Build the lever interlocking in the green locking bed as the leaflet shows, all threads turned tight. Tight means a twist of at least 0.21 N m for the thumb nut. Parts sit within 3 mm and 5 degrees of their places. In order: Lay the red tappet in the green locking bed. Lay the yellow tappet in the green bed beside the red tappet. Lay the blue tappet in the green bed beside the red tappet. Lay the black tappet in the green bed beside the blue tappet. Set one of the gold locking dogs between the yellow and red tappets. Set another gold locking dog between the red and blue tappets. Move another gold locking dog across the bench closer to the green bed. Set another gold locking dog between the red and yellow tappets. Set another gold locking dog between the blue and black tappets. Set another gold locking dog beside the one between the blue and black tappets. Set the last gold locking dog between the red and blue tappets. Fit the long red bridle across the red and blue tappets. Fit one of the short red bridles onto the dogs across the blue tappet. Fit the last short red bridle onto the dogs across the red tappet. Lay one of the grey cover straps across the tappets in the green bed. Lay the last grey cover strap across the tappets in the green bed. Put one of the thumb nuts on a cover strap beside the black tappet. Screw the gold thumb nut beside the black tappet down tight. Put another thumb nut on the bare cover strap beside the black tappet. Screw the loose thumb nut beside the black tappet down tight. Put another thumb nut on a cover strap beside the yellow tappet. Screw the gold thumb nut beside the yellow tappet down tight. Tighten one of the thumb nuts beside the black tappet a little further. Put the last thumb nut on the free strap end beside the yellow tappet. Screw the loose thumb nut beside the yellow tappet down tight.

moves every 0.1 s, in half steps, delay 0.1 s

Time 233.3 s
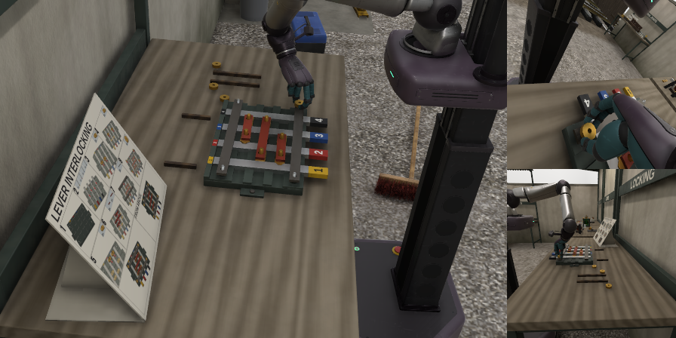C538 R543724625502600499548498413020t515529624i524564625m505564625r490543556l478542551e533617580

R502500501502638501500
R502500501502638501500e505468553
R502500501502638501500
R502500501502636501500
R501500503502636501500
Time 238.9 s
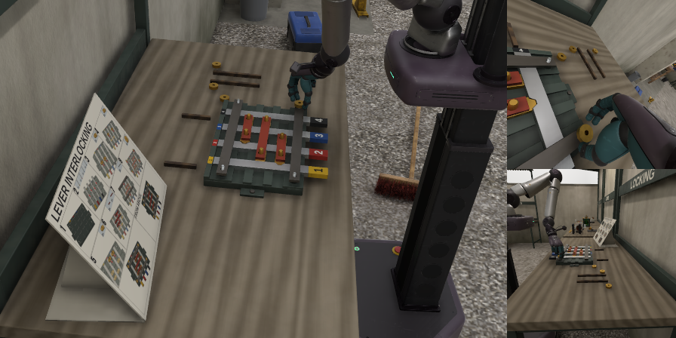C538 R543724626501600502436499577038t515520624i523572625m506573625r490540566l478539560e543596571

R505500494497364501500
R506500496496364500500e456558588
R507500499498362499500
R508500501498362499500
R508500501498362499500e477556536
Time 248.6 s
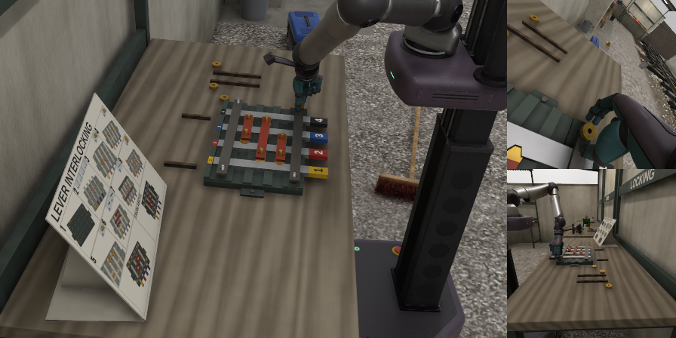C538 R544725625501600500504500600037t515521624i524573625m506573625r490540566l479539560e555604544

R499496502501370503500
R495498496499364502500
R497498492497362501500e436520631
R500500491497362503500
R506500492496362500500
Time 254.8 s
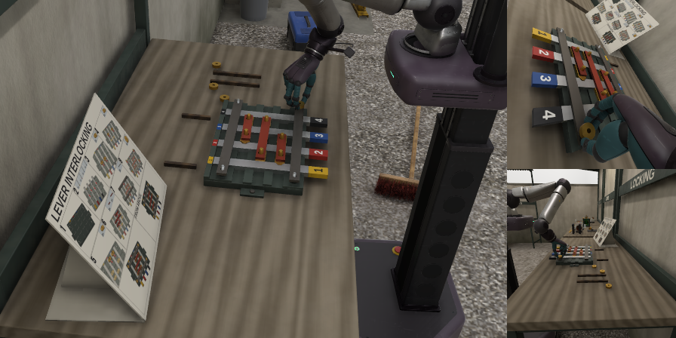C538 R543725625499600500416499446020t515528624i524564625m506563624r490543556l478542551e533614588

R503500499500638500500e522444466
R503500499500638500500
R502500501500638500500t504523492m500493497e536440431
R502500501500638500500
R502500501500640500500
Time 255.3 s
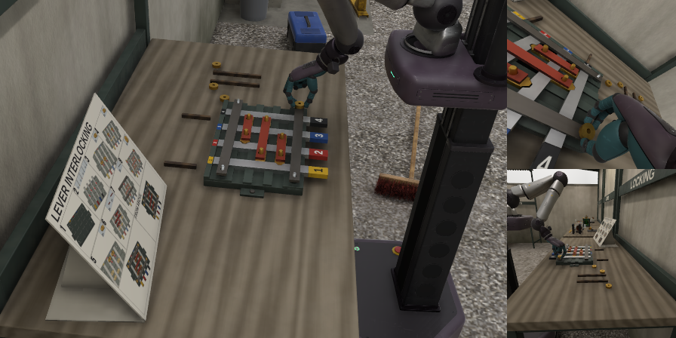C538 R543725625500600500408500540020t515527624i524563625m506562624r490543556l478542551e538602579

R502498501502640501500
R502500501500640500500m500495498e570482358
R503500499499632502500
R502502496497622501500
R500502496497618503500t501525492m500497499e580616321
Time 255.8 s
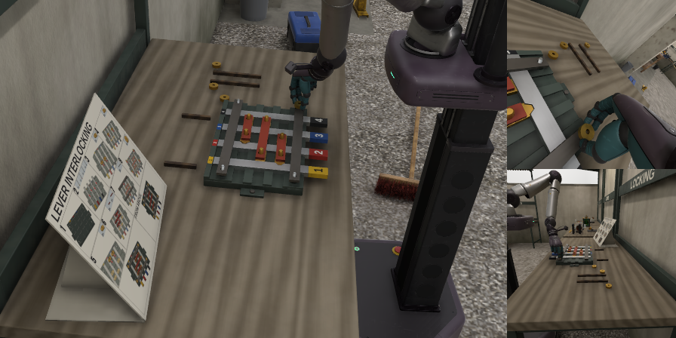C538 R544725625500600501480499598020t516526624i524562625m506561624r490543556l478542551e552600551

R498500495497622501500e563636360
R497500497500628500500
R498500499501632498500
R500500500501636498500
R500500500499638497500t506523493i497490497m500493498
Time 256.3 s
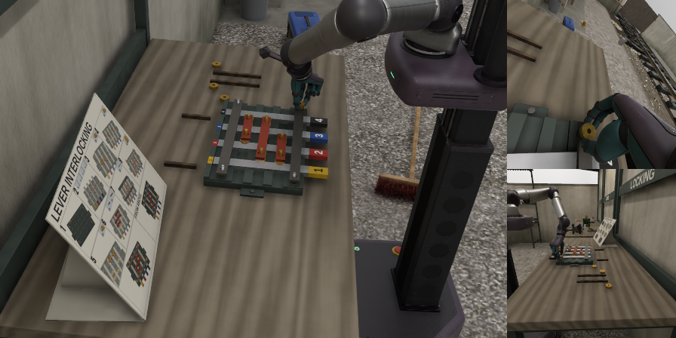C538 R543725625498600500565501576020t512528624i524563625m506564624r490543556l478542551e556622535

R501500503498638499500
R501500503496638498500e419516602
R501500503496618498500
R501500503496578498500
hold
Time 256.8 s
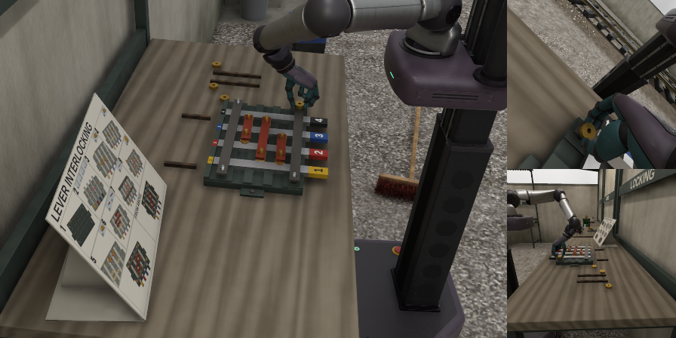C538 R543725625499600501600501498020t513528624i523564625m506564625r490543556l478542551e542625553

hold
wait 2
Rt505518495i499490497m500494498
Rt502507498i499496499m500498499
Rt500499500i500501500m500501500
Rt500497500i500503500m500503500
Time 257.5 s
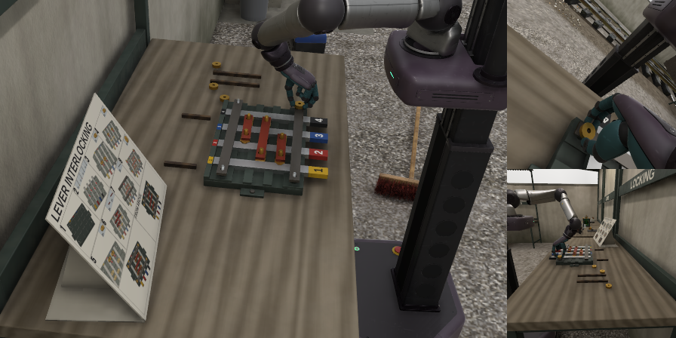C538 R543725625499600500600501492021t514528624i524565625m506564625r490543556l478542551e541625554

Rt500496500i500505500m500505500
Rt501493500i500508500m500508500r500499502l500499501
Rt501495500i500505500r500498506l501498505
Rm501503501r500498504l500499504
R504498502500494500500r500497504l500499503
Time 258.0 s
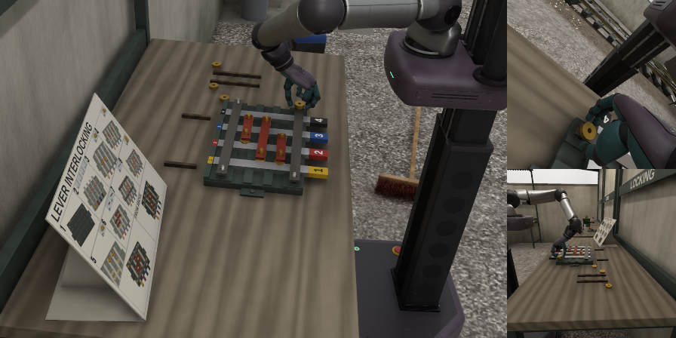C538 R543725625499600500600501492037t514521624i523573625m506573625r490542560l478540554e541625554

R504498502500460500500r500498504l500500502
R502500501500418500500e545502428
R501500498502386501500l501500502
R503498499502370501500r500501502
R502498501502366501500l500500502
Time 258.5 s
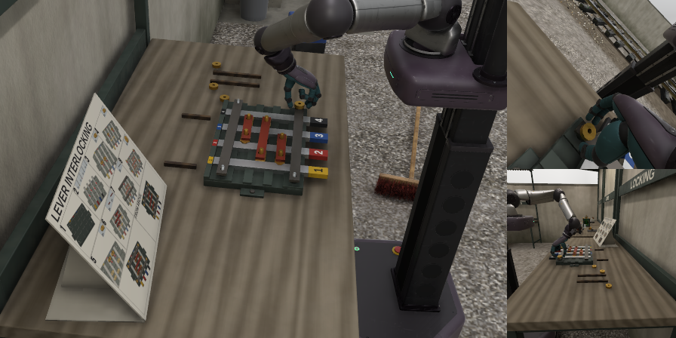C538 R543725625499600500593501536038t515520624i523573625m507573626r490539564l479540557e550625542

R501498503503364499500
R501500503503366499500t500501500
R502500501503368499500
R504498502502372501500l501499501
R505498504503378499500
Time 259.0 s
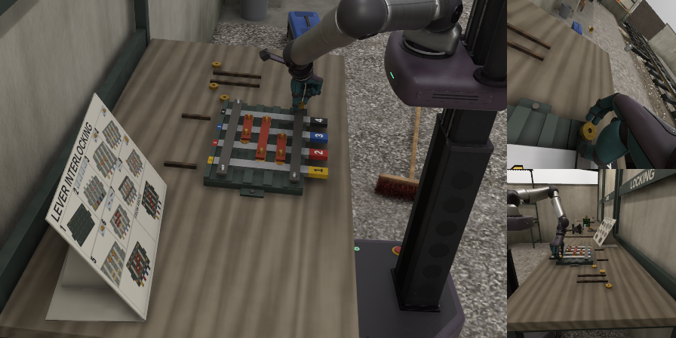C538 R543725625500600499524501597037t515521624i523573625m507573626r490540566l478540559e558611537

R504496506504380502500
R498496504504376502500e422424682
R496496498501370503500
R497498492498366504500e434512637
R500500491495364502500
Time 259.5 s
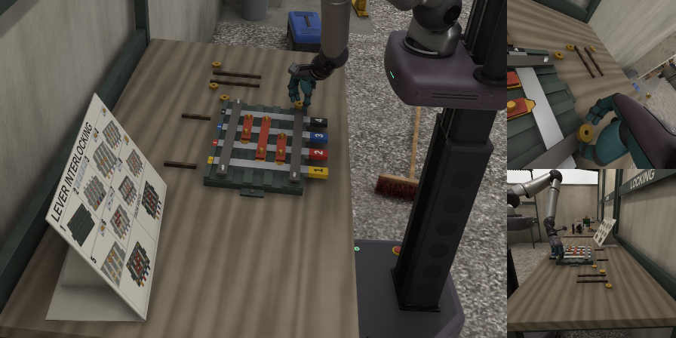C538 R543725626501600503439498580037t515520624i523573625m507573626r490540566l479539560e543597570

R503500493496364500500e449552604
R506500496496364500500e455558590
R507500499498364499500
R507500499498364499500
R508500501498364499500e476558538
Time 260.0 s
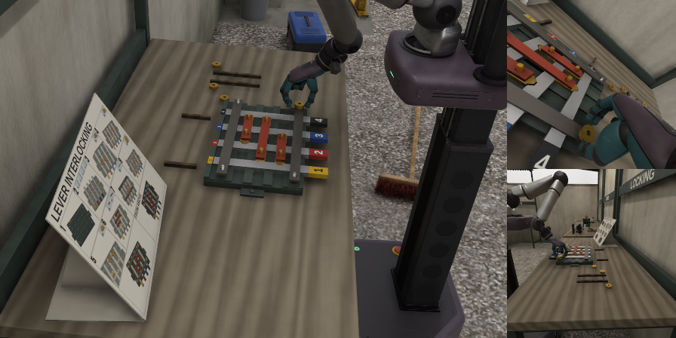C538 R542725625499600501400499504037t515521624i523573625m507573626r490540566l479539560e536605585

R507500503498364499500e480558520
R506500505501364498500e485558500
R506500505501364498500e489552486
R505500504501364498500e493550473
R505500504501364498500
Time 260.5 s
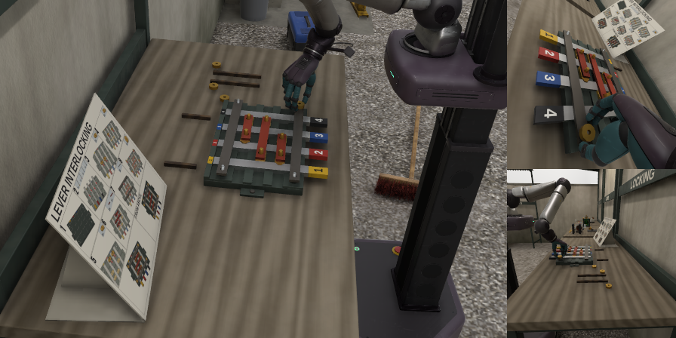C538 R543725624499600500449500414037t515521624i523573625m507573626r490540566l479539560e532618587

R503500503501364498500
R502500501501364498500e505540434
R502500501501364498500
R502498501500366500500
R502500501500366500500
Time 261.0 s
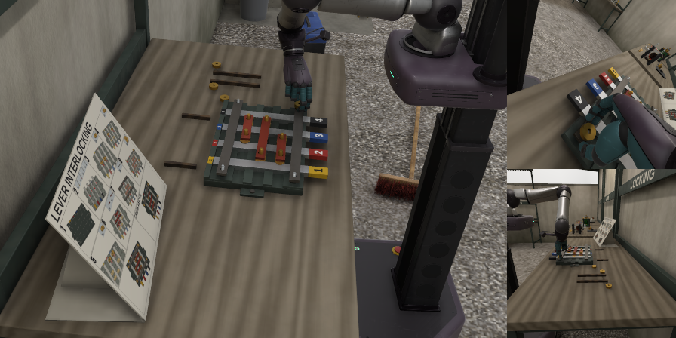C538 R543725625499600500534500406037t515521624i523573625m507573626r490540566l479539560e532624577

R501498503502366501500e534522399
R502500501503364499500
R500498500503364499500
R500498500503364499500e567514381
R500498500503364499500
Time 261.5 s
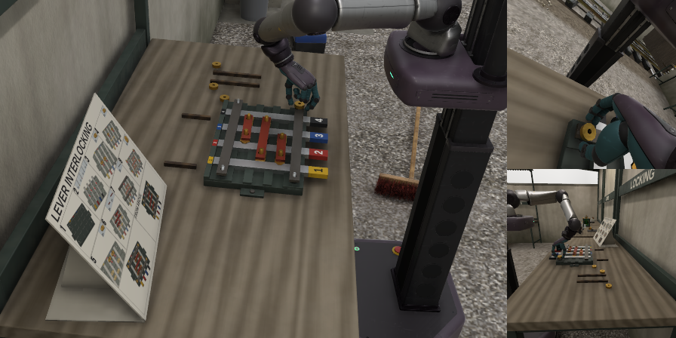C538 R543725625499600500597501475037t515521624i523573625m507573626r490540566l479539560e539629557

R502500501503364499500
R502498501501384498500
R502498501500426500500
hold
hold
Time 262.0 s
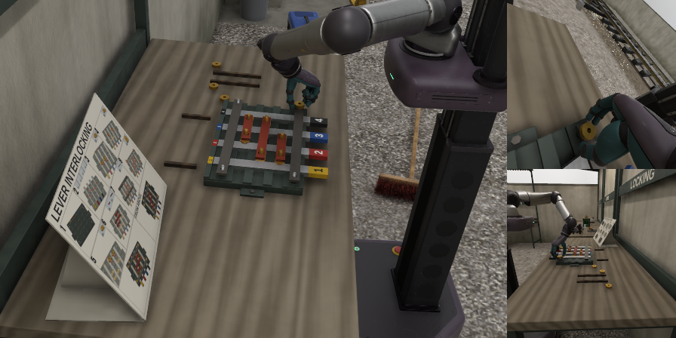C538 R543725624500600500582500558037t515521624i523573625m507573626r490540566l479539560e553628537

hold
R504500502
R504500502500500500500t500504500i500495500m500495500
Rm500494500
Rt500504500i500495500m500494500
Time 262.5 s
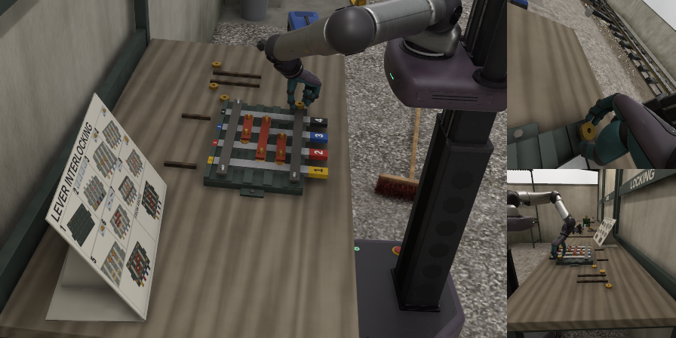C538 R543725625499600500579501561030t515524624i524569625m507569626r490540566l479539560e554628536

Rt500504500i500495500m500494500
Ri500495500m500494500
Rt500501500i500495500m500499499
Rt501506499i500497499m499496498l500500499
Rt502515496i499494498m499492497r500500497l500500498
R501500503500504500500t502520494i499491497m499490496l501500497
R501500503500540500500t501515496i499493498m500492497r500500497
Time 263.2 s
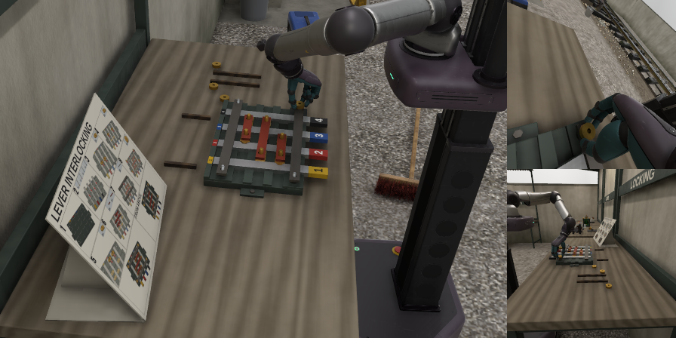C538 R543725625500600500579500561022t515527624i524565625m506564625r490540564l479539558e554628536

R501500503500582500500t502515496i499491498m500491497r500500497l501501497
R501500503499616502500t502516496r500500497
R501498503497632501500t502518495i498490497m500490496r500500497l500500498
R501498503497636501500t503521494m500489496r500500497l500500498
R501500503497638501500t504522493i498489496m499488495l500500498e436494618
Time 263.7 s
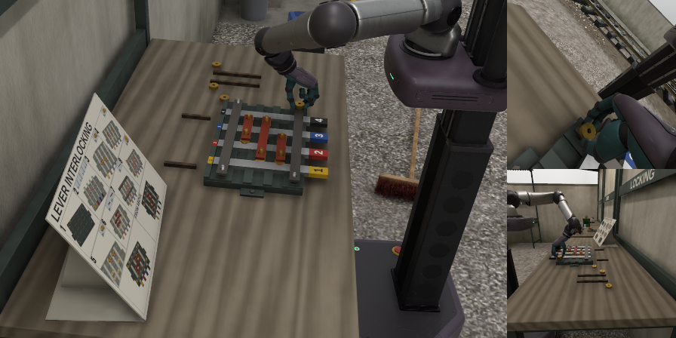C538 R543725625499600501600501501021t514527624i524564625m506564625r490540560l479539554e542629552

R501498503498638499500r500501498l500501498
R503498503497640501500
R503498503497640501500m500489496r499501499l500501499e465482607
R503498503497638501500
R504498502497638501500r500501499l500501499
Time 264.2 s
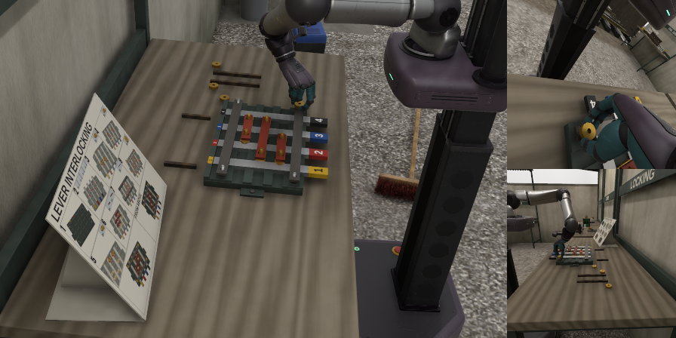C538 R543725625499600501564501423021t514528624i524564625m506563625r490541557l479541552e534626570

R504498502497638501500e489470574
R504498502497640501500
R504498502499640502500r499501499
R504498502499640502500e504458539
R504498502499640502500
